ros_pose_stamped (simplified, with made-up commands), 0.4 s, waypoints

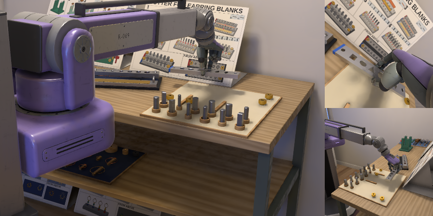R 817 204 82, 0 0 -100, 94 35 0, 28, tips 14 24 122, 24 67 123, 7 68 123, -8 28 65, -17 31 56. Base. Camera -545 -895 626, 67 64 -37, 69 -72 1
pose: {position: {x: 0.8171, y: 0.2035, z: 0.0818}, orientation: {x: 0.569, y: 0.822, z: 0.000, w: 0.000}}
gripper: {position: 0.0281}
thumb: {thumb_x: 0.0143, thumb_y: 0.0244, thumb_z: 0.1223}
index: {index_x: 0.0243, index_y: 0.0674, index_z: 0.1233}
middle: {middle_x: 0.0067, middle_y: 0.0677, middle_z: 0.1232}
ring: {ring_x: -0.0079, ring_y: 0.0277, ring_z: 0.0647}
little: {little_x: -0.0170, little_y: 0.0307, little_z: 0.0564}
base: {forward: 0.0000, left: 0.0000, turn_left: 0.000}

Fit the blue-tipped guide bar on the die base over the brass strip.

pose: {position: {x: 0.7259, y: 0.3339, z: 0.0848}, orientation: {x: 0.500, y: 0.866, z: 0.004, w: -0.006}}
gripper: {position: 0.0135}
thumb: {thumb_x: 0.0186, thumb_y: 0.0556, thumb_z: 0.1102}
index: {index_x: 0.0220, index_y: 0.0509, index_z: 0.1191}
middle: {middle_x: 0.0057, middle_y: 0.0510, middle_z: 0.1164}
ring: {ring_x: -0.0080, ring_y: 0.0278, ring_z: 0.0637}
little: {little_x: -0.0167, little_y: 0.0306, little_z: 0.0567}
